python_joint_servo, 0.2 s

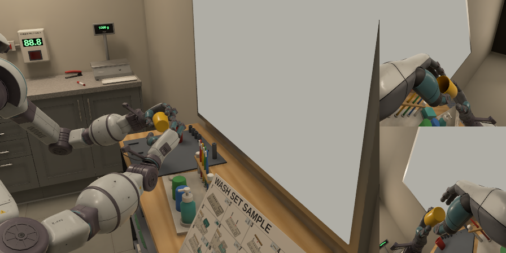R joints 77 53 -70 111 63 19 71, 694 -8 281, 0 100 1, 91 0 41, 78, tips 21 9 154, 34 107 155, 9 107 155. L joints 43 36 -17 110 125 -28 -5, 695 94 284, 0 -100 0, -90 0 -43, 52, tips 22 -21 153, 34 -94 155, 9 -93 154. Torso joints 440. Base. Camera 613 -1239 762, 14 92 -36, 98 -17 -5
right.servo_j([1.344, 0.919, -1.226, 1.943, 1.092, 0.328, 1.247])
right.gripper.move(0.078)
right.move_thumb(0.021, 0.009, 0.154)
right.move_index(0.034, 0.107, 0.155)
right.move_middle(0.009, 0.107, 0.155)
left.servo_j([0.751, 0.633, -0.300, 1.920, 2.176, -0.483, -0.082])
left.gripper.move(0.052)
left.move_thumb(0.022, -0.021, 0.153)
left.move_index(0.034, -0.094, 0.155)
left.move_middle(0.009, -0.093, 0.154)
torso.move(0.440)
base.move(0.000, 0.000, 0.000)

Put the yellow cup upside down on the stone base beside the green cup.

right.servo_j([1.322, 0.871, -1.193, 1.937, 1.116, 0.292, 1.203])
left.servo_j([0.752, 0.633, -0.300, 1.920, 2.176, -0.482, -0.081])
left.gripper.move(0.037)
left.move_thumb(0.023, -0.035, 0.151)
left.move_index(0.033, -0.086, 0.154)
left.move_middle(0.009, -0.087, 0.152)
